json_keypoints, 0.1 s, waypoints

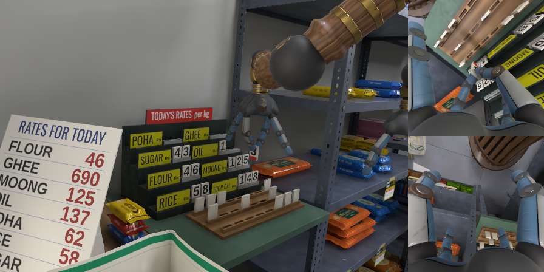R 399 79 181, 0 0 -100, 0 100 0, 195, tips 0 -110 179, 109 0 179, 0 109 179, -109 0 179. L 626 455 191, 0 0 -100, -51 86 0, 3, tips 0 12 179, 135 0 167, 0 -11 179, -126 0 171. Base. Camera -397 847 436, 96 -20 -20, -19 -98 7
{"right": {"points": [399.6, 79.3, 300.5, 399.3, -28.8, 180.8, 399.3, 186.6, 180.2], "thumb": [0.0, -109.6, 178.9], "index": [109.4, 0.0, 179.0], "middle": [0.0, 109.4, 179.0], "ring": [-109.4, 0.0, 179.0]}, "left": {"points": [626.1, 456.0, 311.3, 619.8, 465.2, 191.2, 631.5, 445.7, 191.3], "thumb": [0.0, 11.6, 178.8], "index": [135.3, 0.0, 166.6], "middle": [-0.1, -10.7, 179.4], "ring": [-126.0, 0.0, 171.5]}, "base": [0.0, 0.0, 0.000]}

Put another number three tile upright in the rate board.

{"right": {"points": [399.7, 79.9, 300.3, 399.6, -28.0, 180.5, 399.7, 187.4, 180.2]}, "left": {"points": [665.3, 466.8, 325.6, 656.3, 469.7, 205.6, 675.2, 463.2, 205.7], "thumb": [0.0, 6.8, 176.3], "index": [135.7, 0.0, 166.2], "middle": [-0.1, -3.7, 175.1], "ring": [-126.0, 0.0, 171.4]}, "base": [0.0, -0.1, 0.000]}
